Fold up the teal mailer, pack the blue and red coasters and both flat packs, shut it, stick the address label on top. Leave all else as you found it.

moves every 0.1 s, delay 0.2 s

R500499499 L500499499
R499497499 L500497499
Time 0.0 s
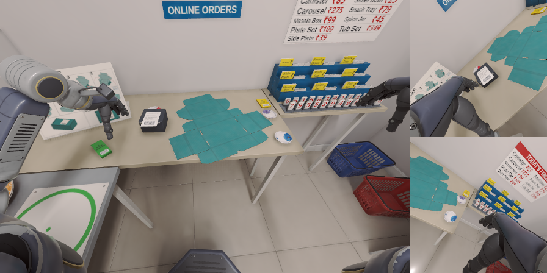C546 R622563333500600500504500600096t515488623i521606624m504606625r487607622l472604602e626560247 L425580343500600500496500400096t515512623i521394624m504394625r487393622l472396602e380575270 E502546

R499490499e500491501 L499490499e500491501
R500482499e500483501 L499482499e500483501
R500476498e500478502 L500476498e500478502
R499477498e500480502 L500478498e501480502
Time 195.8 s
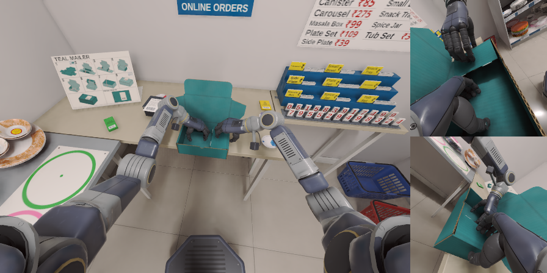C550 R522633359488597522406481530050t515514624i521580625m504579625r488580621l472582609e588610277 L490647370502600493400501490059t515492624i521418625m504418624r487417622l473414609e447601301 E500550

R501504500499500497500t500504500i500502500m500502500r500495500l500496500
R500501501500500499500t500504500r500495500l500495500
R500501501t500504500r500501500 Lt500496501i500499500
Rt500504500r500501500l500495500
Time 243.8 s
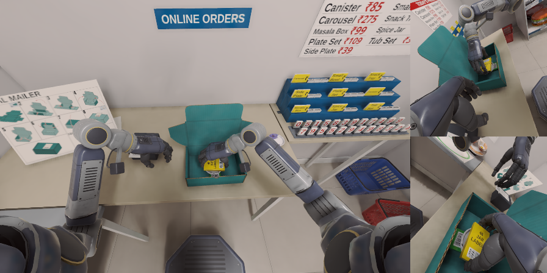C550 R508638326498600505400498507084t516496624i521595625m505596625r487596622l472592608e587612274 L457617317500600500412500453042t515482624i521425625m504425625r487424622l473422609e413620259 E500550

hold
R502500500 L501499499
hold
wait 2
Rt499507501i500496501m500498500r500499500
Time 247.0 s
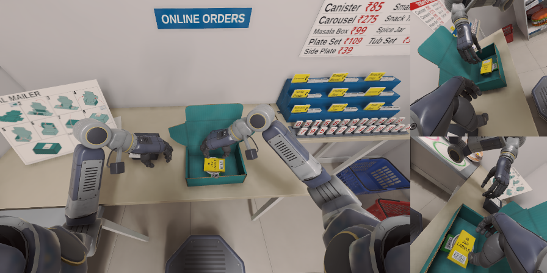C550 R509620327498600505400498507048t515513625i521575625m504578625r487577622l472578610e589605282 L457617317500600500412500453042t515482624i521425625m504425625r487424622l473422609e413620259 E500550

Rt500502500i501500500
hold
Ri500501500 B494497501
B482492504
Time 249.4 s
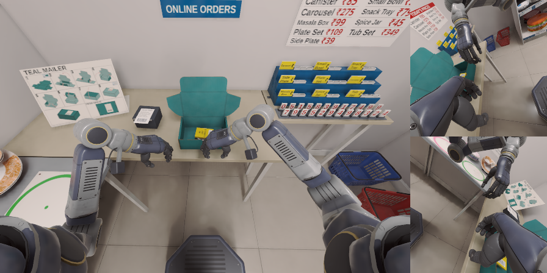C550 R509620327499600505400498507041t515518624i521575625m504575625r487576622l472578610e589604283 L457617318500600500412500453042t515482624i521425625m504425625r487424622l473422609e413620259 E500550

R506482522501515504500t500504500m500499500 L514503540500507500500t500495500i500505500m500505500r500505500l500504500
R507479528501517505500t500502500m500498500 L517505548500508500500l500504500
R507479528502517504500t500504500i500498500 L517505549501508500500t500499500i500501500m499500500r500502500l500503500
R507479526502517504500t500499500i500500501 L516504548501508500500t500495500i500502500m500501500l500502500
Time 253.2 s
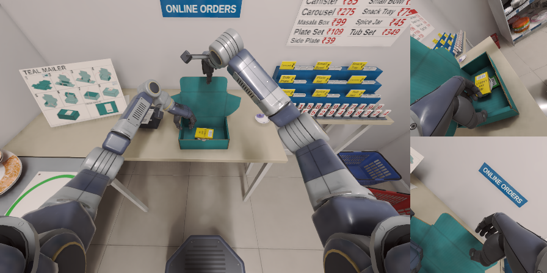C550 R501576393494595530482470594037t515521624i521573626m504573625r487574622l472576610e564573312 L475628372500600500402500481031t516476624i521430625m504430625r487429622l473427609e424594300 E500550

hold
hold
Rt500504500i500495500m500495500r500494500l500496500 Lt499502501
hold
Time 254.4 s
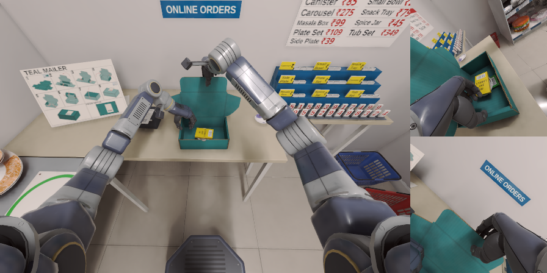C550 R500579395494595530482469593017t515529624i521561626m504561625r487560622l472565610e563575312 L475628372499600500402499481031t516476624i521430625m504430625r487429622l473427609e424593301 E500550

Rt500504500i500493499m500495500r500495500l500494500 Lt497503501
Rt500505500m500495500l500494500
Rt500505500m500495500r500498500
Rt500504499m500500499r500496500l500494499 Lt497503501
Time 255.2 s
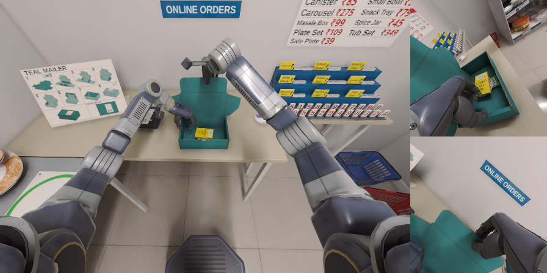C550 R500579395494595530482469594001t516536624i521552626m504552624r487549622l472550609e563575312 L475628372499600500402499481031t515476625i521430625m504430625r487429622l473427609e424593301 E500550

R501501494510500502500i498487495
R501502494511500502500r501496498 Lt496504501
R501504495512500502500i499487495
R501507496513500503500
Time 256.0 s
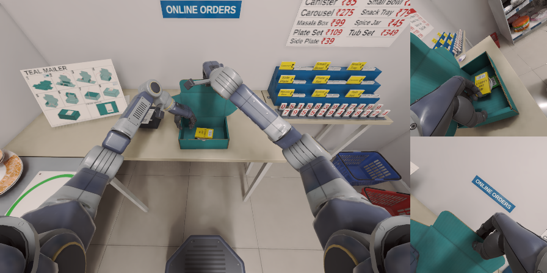C550 R500580392490584554484445582000t515537624i520552626m504550624r487547622l472550609e571588306 L475627372499600500402499481031t515476625i521430625m504430625r487429622l473427609e424593302 E500550

R501524502516500503500e500533476
R500524503516500503500t501514495i499485494m501496498l501499500e496532475
R500523503515501504500e490532474 Lt498503500
R500522503515501504500 Lt498503500
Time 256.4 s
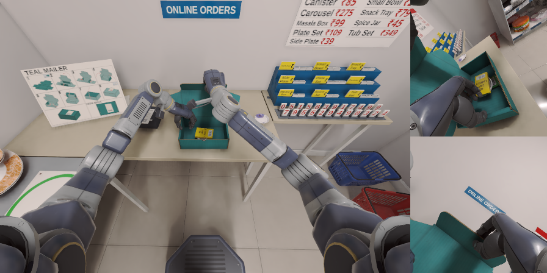C550 R501584392486564576488423563000t516540623i520553626m504551624r487549622l472550609e572601297 L475628373499600500402499481031t514476625i521430625m504430625r487429622l473427609e424593302 E500550

R501521503516500503500e487524477
R501522504515500503500i500488494e493513485
R501522505515500503500e498503496 Lt498503501
R500522505515500503500
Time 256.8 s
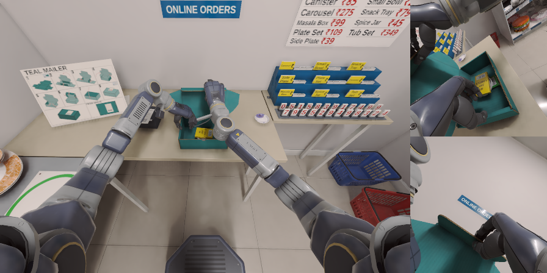C550 R501590393484542589492409542000t515538624i520551626m504551624r487549622l473549609e568613286 L475628373499600500402499481032t515477624i521430625m504430625r487429622l473427609e424593302 E500550

R500521506515500504500t502517494i500489496
R500520507516499504500
R499513502
R499499492496500500500
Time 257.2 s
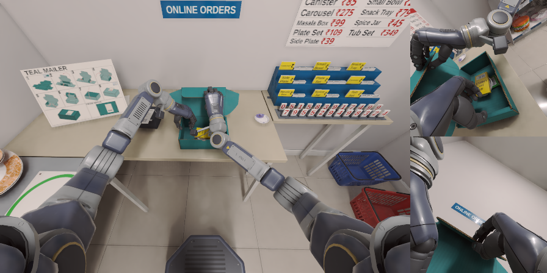C550 R501597395483519597496402519000t515537624i521550625m505551624r487549622l473549609e567613287 L475628373499600500402499481032t515477624i521430625m504430625r487429622l473427609e424593302 E500550

R499489484486500498500t502519493i498491496m500497499
R500485481482500498500 Lt497502501
R500483481482500498500
R500483482484499497500
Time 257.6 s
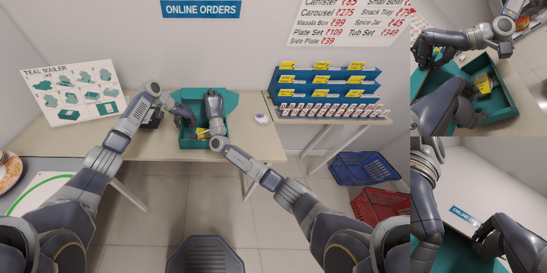C550 R501596392483519597496402519000t515536624i523550625m505551624r487549622l473549609e567615284 L475628372499600500402499481032t515477624i521430625m504430625r487429622l473427609e424593301 E500550

R499485484487499497500t501512496i498494498m500498499r501497499e496506493 Lt498502501
R499492491493499499500t500503499i500499499m500499500r500499500e497503497
Rt500499500i500501500m500501500r500502500l500501500e499501499
Rt500497500i501503500m500503500r500503500l500503500
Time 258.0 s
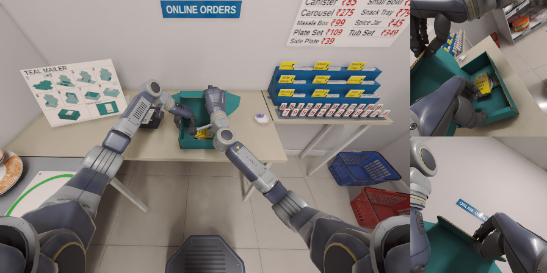C550 R501590384484540590493408539000t516536624i522550625m504550624r487548622l473549609e565620277 L475628373499600500402499481031t515476624i521430625m504430625r487429622l473427609e424593302 E500550

Rt500496500i500503500m500504500r500504500l500504500
Rt500495500i500507500m500507501r500507500l500507500
Rt500488500i501517500m500515501r500521501l499515500
Rt500492500i499517500r500518500l499517500
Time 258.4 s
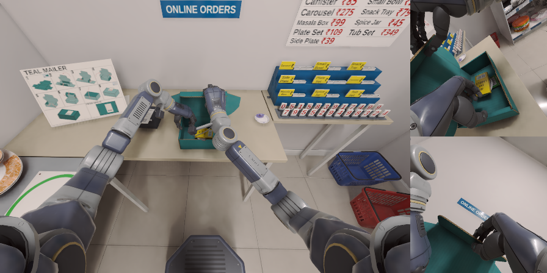C550 R501589382484543589492410543005t515533624i522553626m504553624r487551622l473552609e565620277 L475627372499600500402499481031t515476625i521430625m504430625r487429622l473427609e424593301 E500550

Ri499511499m500510500r500511499
Ri499503500l500507500
Ri499499500 Lt497503500
hold
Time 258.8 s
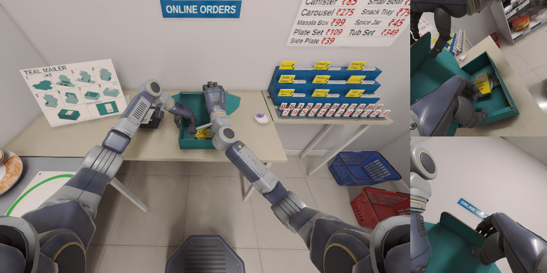C550 R500589382484543589492410543030t515524624i522571625m504568625r487570622l472569609e565620276 L475627372499600500402499481031t515476625i521430625m504430625r487429622l473427609e424593301 E500550

R501498497499500500500
R502493488497500499500
R503488480496500499500 Lt496502501
R504486477496500499500
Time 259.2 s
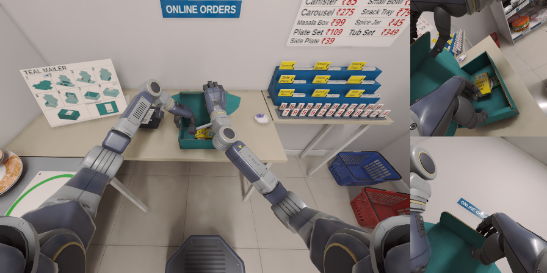C550 R501589382484544588492410543031t515523624i521570625m504570625r487571621l472572609e565620276 L475628372499600500402499481032t515477624i521430625m504430625r487429622l473427609e424593301 E500550

R503488479496500499500
R501494489
R500499498499500500500
hold
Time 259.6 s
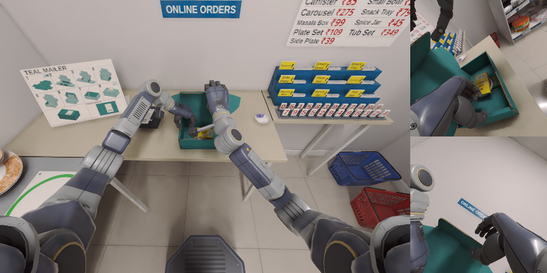C550 R502583372484549586491413548031t515523624i521570625m504570625r487571621l472572609e567621275 L475627372499600500402499481031t515477624i521430625m504430625r487429622l473427609e424593301 E500550

Lt497502501
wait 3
R499501501
Lt497502500
hold
hold
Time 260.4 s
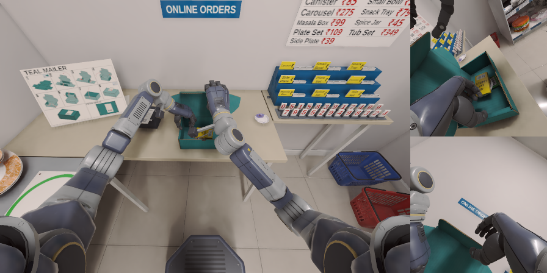C550 R502583372484550585491413549031t515523624i521570625m504570625r487571621l472572609e567620275 L475627372499600500402499481031t515476625i521430625m504430625r487429622l473427609e424593302 E500550

R514500497493500503500 L499505499
R529500494486500507500 L499499499
R534499492484500508500e520494499 L499493499t497502500
R533499490485500508500e520492500 L500488499
R533499489485500508500 L500485498t502499500
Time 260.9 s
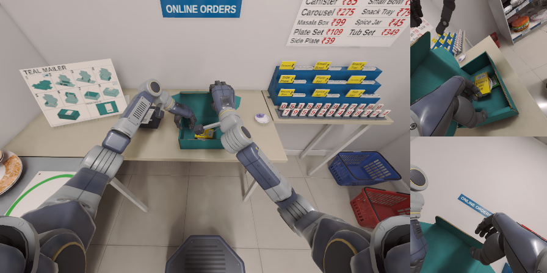C550 R507583371483556581494417555031t515523624i521570625m504570625r487571621l472572609e571620274 L476627372499600500402499481031t515476625i521430625m504430625r487429622l473427609e424593301 E500550

R533500490484500508500t500497500i500503500m500503500r500503500l500503500 L500485498t503502500i500497500m500497500r500497500l500497500
R531500491484500508500 L500486499
R528501493486500507500 L499487499500498499500m500497500
R519501498490500505500l500501500 L494488499498492496500
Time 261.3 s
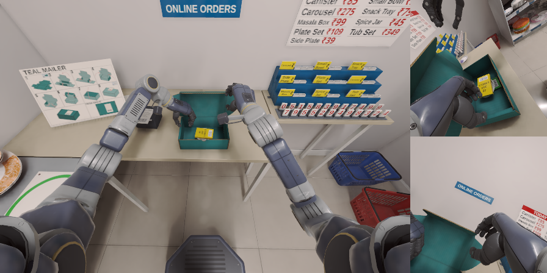C550 R523584366473572564505435576032t515523624i521570625m504570625r487571621l472573609e579617273 L475622372500600500402500481034t514478625i521429625m504430625r487429622l473427609e423591301 E500550

R510501501494500504500 L490489500497487494500
R506502503495500504500 L488489500497485493500
R506502503495500504500 L488489499497484492500
R507501503496500503500 L489490499497484493500
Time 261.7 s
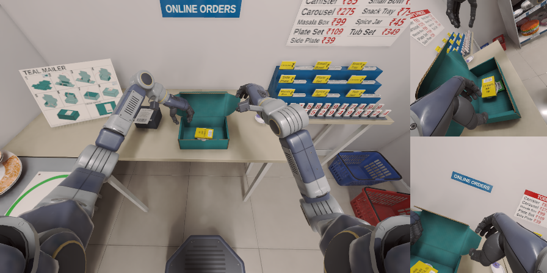C550 R531585364467578553509447585037t515521624i521573625m504573625r487574621l472575609e583614273 L473617372504600498404503473038t515480625i521427625m504427625r487426622l473425609e420592300 E500550

R507502504496500503500 L489490500497484493500e490506491
R507502504496500504500 L489490500497485493500
R507501503496500504500 L489489499497485493500
R507501503496500503500e507494503 L489489499496484493500
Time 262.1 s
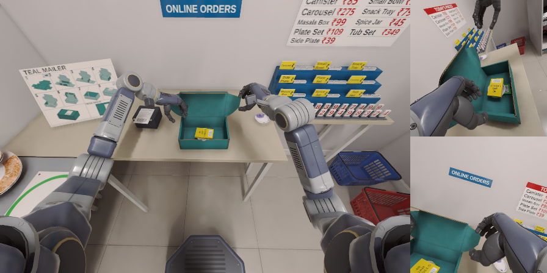C550 R534586366463580547512454588037t515521624i521573625m504573625r487574621l473575609e585613275 L469612372516599496414512450038t515480625i521427625m504427625r487426622l473425609e416596295 E500550

R507502503496500503500 L488490499497484493500
R507502503496500504500 L489490499497485493500
R507502503495500504500 L489490499497485493500
R507501504495500503500 L489489499497484493500
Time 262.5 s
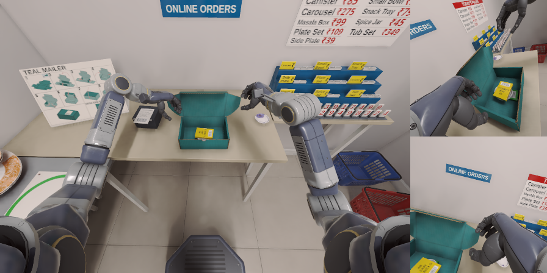C550 R537587368458581541514462591037t515521624i521573625m504573625r487574621l473575609e587611276 L464607372529596497433518428038t515480625i521427625m504427625r487426622l473425609e413599291 E500550

R507501503496500503500 L489490499497484493500
R507502503496500504500 L489490499497485493500
R507502503496500504500 L489490499497485493500
R506502503496500503500 L489490499497484493500
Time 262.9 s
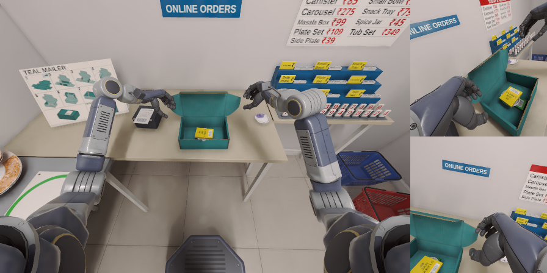C550 R540588369453581535516469594037t515521624i521573625m504573625r487574621l473575609e589609277 L459602372540592501455520413038t515480625i521427625m504427625r487426622l473425609e412603286 E500550

R507502503496500503500 L489490498496484493500
R507501503496500503500 L490489498496485493500
R507501504496500503500 L490490499497485493500
R506502504496500504500 L489490499497485493500e498503495
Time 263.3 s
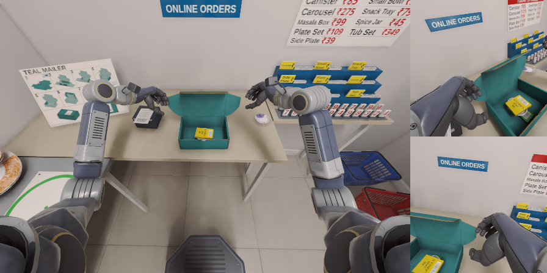C550 R543589371448580529518476596037t515521624i521573625m504573625r487574621l473575609e590608278 L455598373549587507479519404038t515480625i521427625m504427625r487426622l473425609e412606283 E500550

R507502503496500504500 L489490498497484493500e497501496
R507502503495500503500 L490490498497484493500
R506502506495499503500 L491491502496486493500
R501505522493498503500 L497498519494492495500
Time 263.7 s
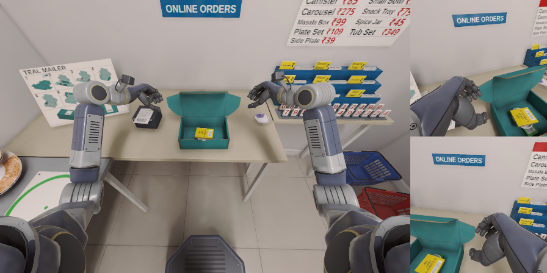C550 R546590373444579524519484597037t515521624i521573625m504573625r487574621l473575609e590606279 L450593373556582515505515401038t515480625i521427625m504427625r487426622l473425609e411607281 E500550

R497508539491497502500 L503505538491499498500
R494510548490497501500 L505509548489503499500
R493510547490497501500 L506509547490504499500
R495504528e490474524 L504505528495502499500
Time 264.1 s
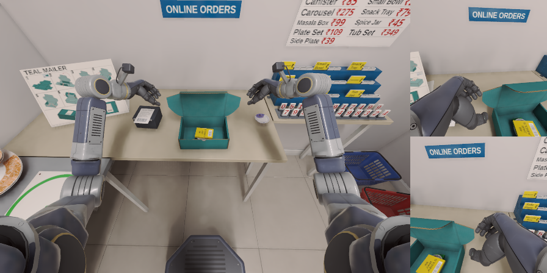C550 R547592383440579513516496599037t515521624i521573625m504573625r487574621l473575609e590599288 L448592382560579515518505402038t515480625i521427625m504427625r487426622l473425609e412602288 E500550

R499499507499500500500
L500497496501500500500
hold
hold
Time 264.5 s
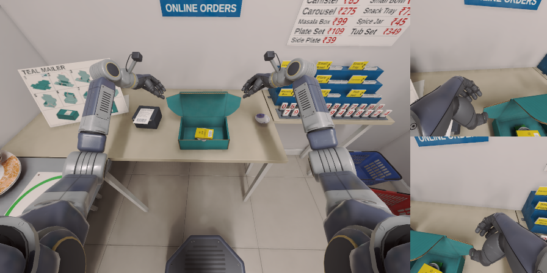C550 R545595395439579503513506599037t515521624i521573625m504573625r487574621l473575609e586588296 L450595394561579505515495401038t515480625i521427625m504427625r487426622l473425609e415592296 E500550

hold
R499501500
L500499499
R499499497
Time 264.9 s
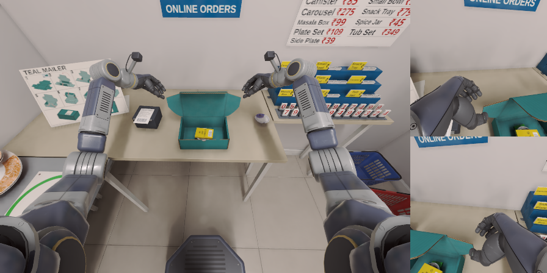C550 R545595395439579504513505599037t515521624i521573625m504573625r487574621l473575609e586589297 L450595394561579505515495401038t515480625i521427625m504427625r487426622l473425609e415592297 E500550

hold
hold
hold
R494507498501501500500 L506507498501499500500
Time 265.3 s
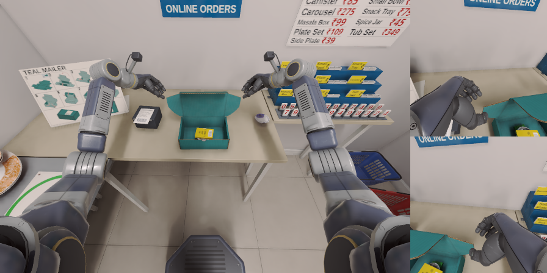C550 R544595395439579504513505599037t515521624i521573625m504573625r487574621l473575609e586589297 L450595394561579505515495401038t515480625i521427625m504427625r487426622l473425609e415592297 E500550

R488515497502501499500 L513515497502499500500
R486518496503501499500 L515518497503499500500
R487517496503501500500 L514517497503498500500
R487517497503502500500 L515517497503498500500
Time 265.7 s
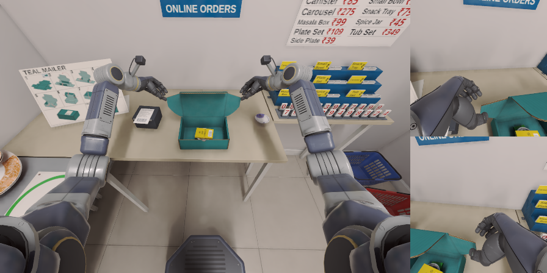C550 R543598395439579505514504599037t515521624i521573625m504573625r487574621l473575609e585592296 L452597394561579506515496401038t515480625i521427625m504427625r487426622l473425609e417595295 E500550

R487516497503502500500 L514516497
R492509497 L508510498
R497502498 L502503499501500500500
Le497498500
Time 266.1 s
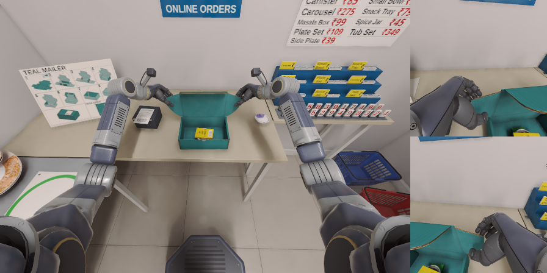C550 R536606394440579511517499599037t515521624i521573625m504573625r487574621l473575609e582599293 L459606393561579511518500402038t515480625i521427625m504427625r487426622l473425609e420602292 E500550

Rt500504500i500496500m500497500r500496500l500496500 Lt500494500i500503500m500504500r500505500l500503500
Rt500505500i500495500m500496500r500495500l500495500 Li500504500m500505500l500504500
Rt500505500i500495500m500496500r500495500l500495500 Lt500494500m500505500r500505500l500504500
Rt500504500i500495500m500496500r500495500l500495500 Lt500495500i500504500m500505500r500505500l500504500
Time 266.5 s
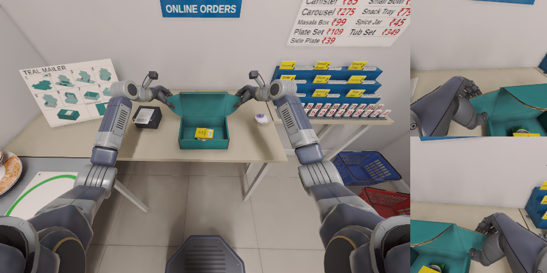C550 R536607394440579511517499599035t515521624i521572625m504572625r487573621l473574609e582599292 L460607394561579512518501402036t515479625i521428625m504428625r487428622l473425609e419602291 E500550

Rt500504500i500495500m500496500r500495500l500495500 Lt500495500i500504500m500505500r500505500l500505500
Rt500504500i500495500m500496500r500495500l500495500 Lt500495500m500505500r500506500l500505500
Rt500504500i500495500m500496500r500495500l500495500 Lt500495500i500504500m500505500r500506500l500505500
Rt500504500i500495500m500496500r500495500l500495500 Lt500495500i500504500m500505500r500506500l500505500
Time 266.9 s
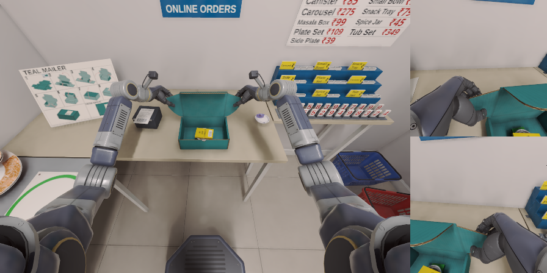C550 R536607394440579511517499599023t515527624i521565625m504566625r487566621l473567609e582599292 L460607394561579512518501402022t515471625i521433625m504435625r487435622l473431609e419602291 E500550

Rt499504500i500495500m500496500r500495500l500495500 Lt500495500i500504500m500505500r500506500l500505500
Rt499504500i500495500m500496500r500495500l500495500 Lt500495500i500504500m500505500r500506500l500505500
Rt500505500i500495500m500496500r500495500l500495500 Lt500495500i500504500m500505500r500506500l500506500
Rt500505500i500494500m500496500r500495500l500495500 Lt500495500i500504501m500505500r500501499l500506500
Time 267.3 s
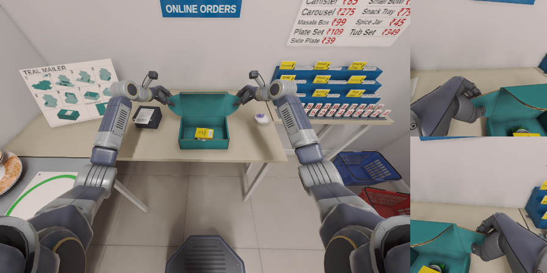C550 R536607394440579511517499599013t515532624i521559625m504561625r487560622l473561609e582599292 L460607394561579512518501402011t515465625i521438625m504441625r487442622l473438609e419602291 E500550

Rt500505500i500495500m500496500r501499500l500495500 Lt500500499i500504500m500505500l500506500
Rt500503500m500496501 Li500506500m500502500
R500500499t500500499m500496500 Lt500500499i500506499m500500499
Rt500502499i500497499l500499500 Li500505500
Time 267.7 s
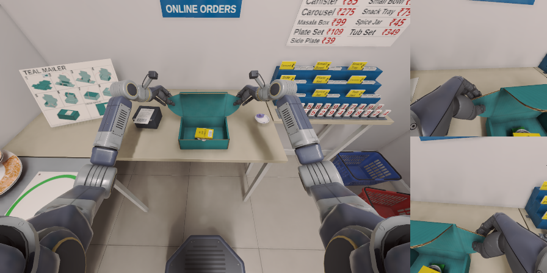C550 R536607394440579511517499599002t515537625i521553626m504556625r487555622l472555609e582599292 L460607394561579512518501402003t515463625i521443626m504446626r487444622l473445610e419602292 E500550

Rt501510497i500494498m500500499r500499499l500496500 Lt500492498i500502499m500503499l500503500
Rt501516495i499492497m500499498r500498499 Lt501486496i499504498m500505499r501501500
R500500498500501500500t502520493i499490496m500497498 L500499498500498500500t502482493i499506496m501507497
R500500494500508500500i499489495m500496498 L501500494500492500500t502484494r501502499
